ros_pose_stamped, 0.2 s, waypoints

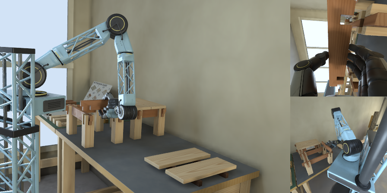R 452 -165 254, 46 89 -4, -1 -4 -100, 54, tips 0 -41 176, 30 37 178, 0 36 178, -30 36 178. Base. Camera -877 -1193 565, 86 49 -15, 50 -87 5
pose: {position: {x: 0.4521, y: -0.1649, z: 0.2539}, orientation: {x: -0.700, y: 0.166, z: -0.165, w: 0.674}}
gripper: {position: 0.0537}
thumb: {thumb_x: 0.0000, thumb_y: -0.0407, thumb_z: 0.1755}
index: {index_x: 0.0303, index_y: 0.0366, index_z: 0.1778}
middle: {middle_x: 0.0000, middle_y: 0.0364, middle_z: 0.1780}
ring: {ring_x: -0.0303, ring_y: 0.0362, ring_z: 0.1781}
base: {forward: 0.0000, left: 0.0000, turn_left: 0.000}

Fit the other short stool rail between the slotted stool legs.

pose: {position: {x: 0.4518, y: -0.1637, z: 0.2439}, orientation: {x: -0.697, y: 0.166, z: -0.165, w: 0.678}}
gripper: {position: 0.0390}
thumb: {thumb_x: 0.0000, thumb_y: -0.0118, thumb_z: 0.1675}
index: {index_x: 0.0303, index_y: 0.0213, index_z: 0.1747}
middle: {middle_x: 0.0000, middle_y: 0.0204, middle_z: 0.1741}
ring: {ring_x: -0.0303, ring_y: 0.0210, ring_z: 0.1751}
